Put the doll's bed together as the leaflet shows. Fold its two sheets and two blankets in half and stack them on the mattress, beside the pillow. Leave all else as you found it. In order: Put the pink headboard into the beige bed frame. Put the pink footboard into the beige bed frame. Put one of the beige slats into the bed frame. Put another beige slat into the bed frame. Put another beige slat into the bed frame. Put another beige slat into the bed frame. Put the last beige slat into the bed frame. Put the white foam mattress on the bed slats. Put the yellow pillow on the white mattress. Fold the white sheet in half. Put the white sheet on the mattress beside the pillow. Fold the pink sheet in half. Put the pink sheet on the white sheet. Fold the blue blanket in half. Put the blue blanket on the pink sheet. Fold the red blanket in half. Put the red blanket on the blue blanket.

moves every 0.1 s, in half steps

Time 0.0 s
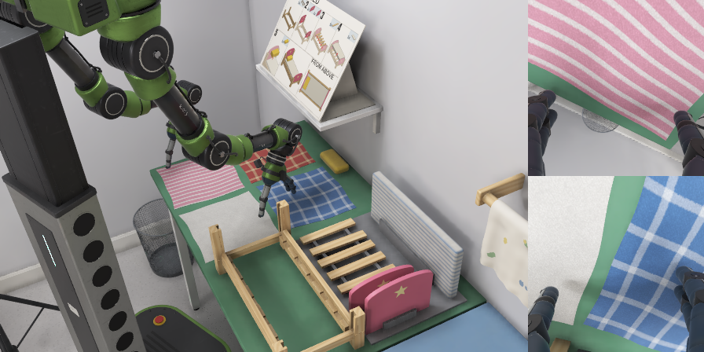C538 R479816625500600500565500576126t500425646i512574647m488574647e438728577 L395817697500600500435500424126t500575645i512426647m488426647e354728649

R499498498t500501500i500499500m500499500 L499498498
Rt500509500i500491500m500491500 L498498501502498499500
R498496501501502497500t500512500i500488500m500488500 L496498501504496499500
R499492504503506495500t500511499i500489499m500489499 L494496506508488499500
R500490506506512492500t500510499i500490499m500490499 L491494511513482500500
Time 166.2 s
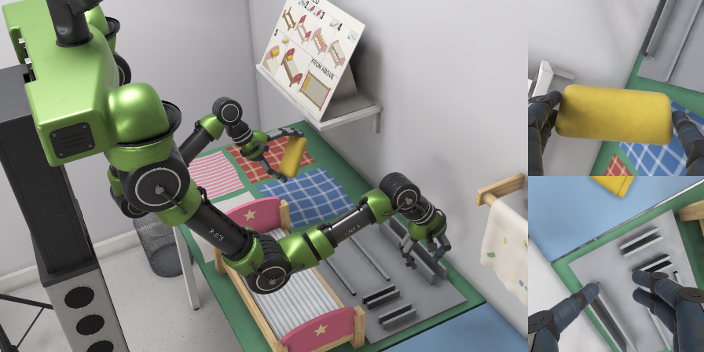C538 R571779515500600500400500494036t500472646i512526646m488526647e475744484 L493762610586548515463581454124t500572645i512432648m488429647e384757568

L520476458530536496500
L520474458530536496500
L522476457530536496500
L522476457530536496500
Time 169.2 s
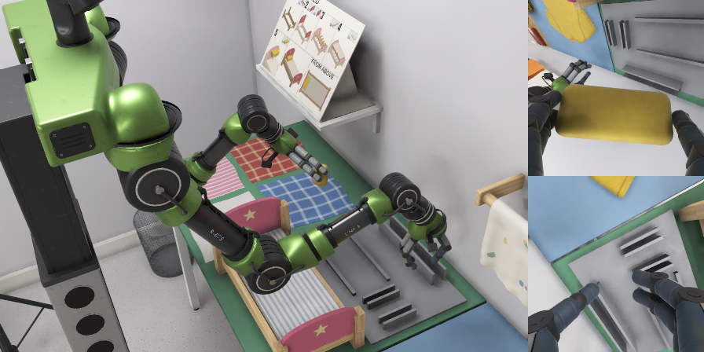C538 R571779515500600500400500494036t500472646i512526646m488526647e475744484 L509747567569562463493556582124t500572645i512432648m488429647e403755569

L494510462531534511500
L493512465531534511500
L489518466532534513500
L487520468532532513500
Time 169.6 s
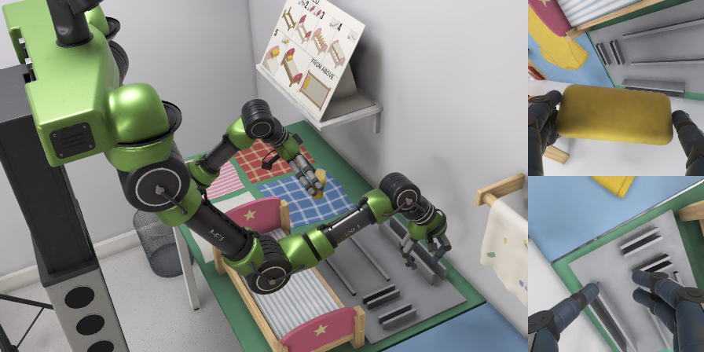C538 R571779515500600500400500494036t500472646i512526646m488526647e475744484 L508750561557573463508540591124t500572645i512432648m488429647e406754567

L484522470530532515500
L480524473530532515500
L479528473531532517500
L475530477531532517500
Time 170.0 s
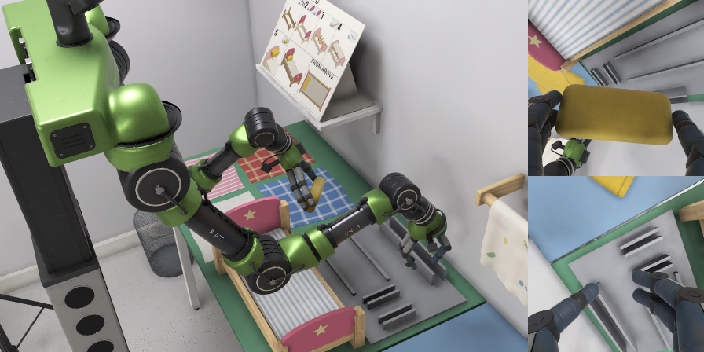C538 R571779515500600500400500494036t500472646i512526646m488526647e475744484 L505754556543584468523524594124t500572645i512432648m488429647e407754565

L472532480530530520500
L471534482530530520500
L467534483530530520500
L466534486530530522500
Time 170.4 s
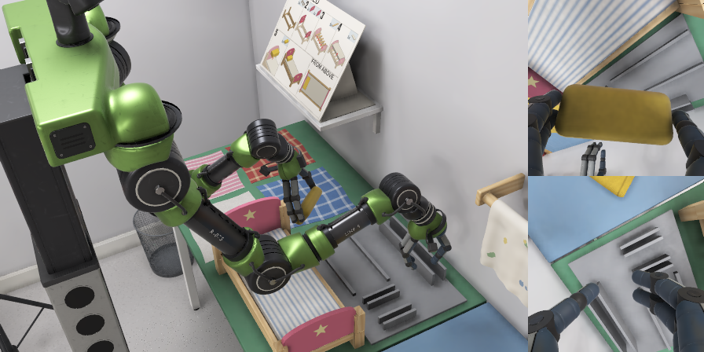C538 R571779515500600500400500494036t500472646i512526646m488526647e475744484 L500760553528593477537511592124t500572645i512432648m488429647e407754563

L463534489530530522500
L461534492528528522500
L460536494529528524500
L458536495529528524500
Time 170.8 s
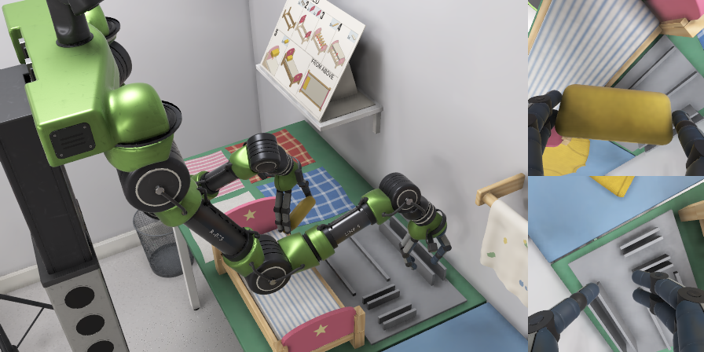C538 R571779515500600500400500494036t500472646i512526646m488526647e475744484 L494767551513599491552501586124t500572645i512432648m488429647e405754562

L457534497529528524500i500516503m500511503
L456534500529528524500
L454530502529528524500
L455530504530526526500
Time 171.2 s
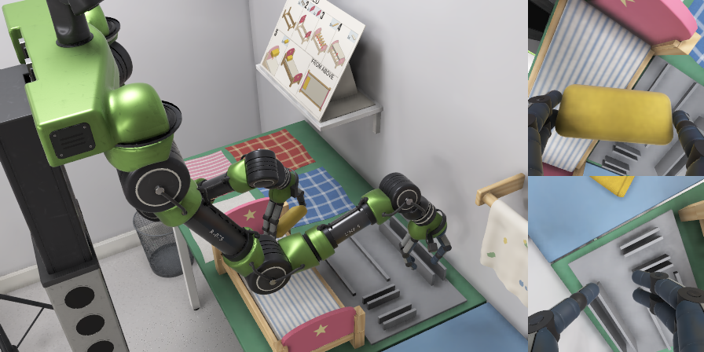C538 R571779515500600500400500494036t500472646i512526646m488526647e475744484 L487773552499600507565495576124t500572645i512432648m488430647e402755561

L456528506530526526500
L454528509530526526500
L454526509530526526500
L455522511530526526500
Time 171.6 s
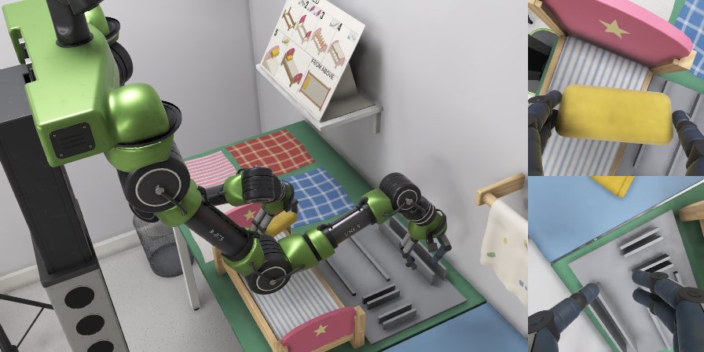C538 R571779515500600500400500494036t500472646i512526646m488526647e475744484 L479777553487596525577494564124t500572645i512432648m488430647e399755561

L456520512530526526500
L458520512530524526500
L460524513527522525500
L464530512524520522500
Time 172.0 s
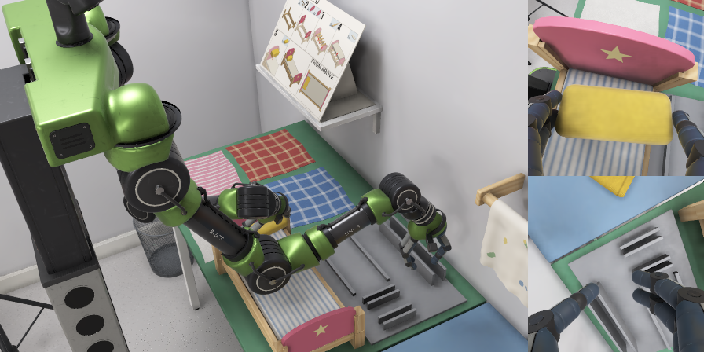C538 R571779515500600500400500494036t500472646i512526646m488526647e475744484 L472781556478587544586496551124t500572645i512432648m488430647e396756561

L469540514518516517500
L475550514515512512500
L483552512509508508500
L487548511
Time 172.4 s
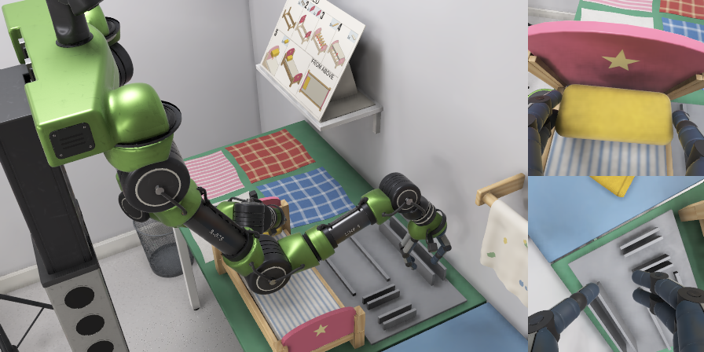C538 R571779515500600500400500494036t500472646i512526646m488526647e475744484 L468787558475581553590499544124t500572645i512432648m488430647e392756563

L492536507
L495524504
L496514501500500500500
hold
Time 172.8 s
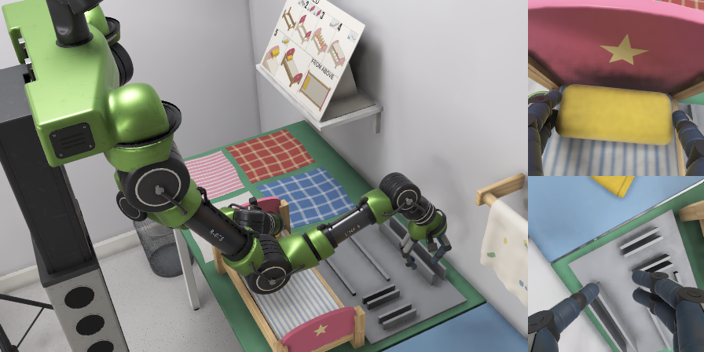C538 R571779515500600500400500494036t500472646i512526646m488526647e475744484 L467794559475580555590499543124t500572645i512432648m488430647e391756564

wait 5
L496498501
Lm500509503
hold
L498500501
hold
hold
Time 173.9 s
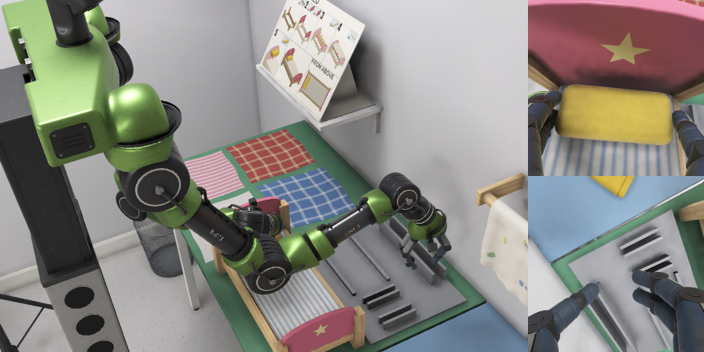C538 R571779515500600500400500494036t500472646i512526646m488526647e475744484 L467794559475580555590499543124t500572645i512432648m488430647e390756564

L498502501
L497506503500502500500
L497510503
L497512503
